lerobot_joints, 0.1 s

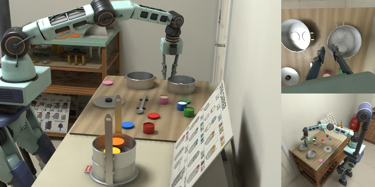R joints -21 68 29 41 -18 73 -70, 605 392 941, -6 16 -98, 96 29 -1, 27. Torso joints 388. Base. Camera 748 -1457 1552, -14 92 -36, 99 16 2
{"j1.pos": -20.6, "j2.pos": 67.6, "j3.pos": 29.3, "j4.pos": 41.2, "j5.pos": -17.9, "j6.pos": 72.9, "j7.pos": -69.6, "grip.pos": 20, "t1.pos": 387.6, "forward.pos": 0.0, "left.pos": 0.0, "turn_left.pos": 0.0}

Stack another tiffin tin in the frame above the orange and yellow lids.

{"j1.pos": -20.4, "j2.pos": 68.8, "j3.pos": 28.9, "j4.pos": 42.5, "j5.pos": -18.1, "j6.pos": 70.3, "j7.pos": -69.4, "grip.pos": 12, "t1.pos": 387.6, "forward.pos": -0.1, "left.pos": 0.0, "turn_left.pos": 0.0}
